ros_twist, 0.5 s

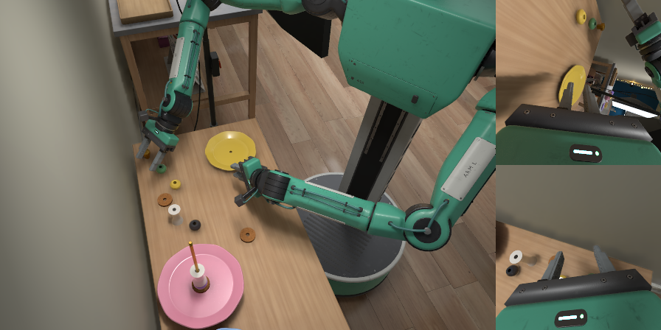R 572 -530 118, 71 -9 -70, -12 -99 1, 60. L 421 -287 110, -17 -83 -53, -18 -50 85, 20. Base. Camera 956 170 1051, -48 -37 -79, -62 79 1

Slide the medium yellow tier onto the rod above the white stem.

right_twist: {linear: {x: 0.000, y: 0.000, z: 0.000}, angular: {x: 0.00, y: 0.00, z: 0.00}}
right_gripper: {position: 0.060}
left_twist: {linear: {x: -0.124, y: 0.023, z: -0.077}, angular: {x: 0.00, y: 0.12, z: -0.08}}
left_gripper: {position: 0.020}
cmd_vel: {linear: {x: 0.000, y: 0.000}, angular: {z: 0.000}}
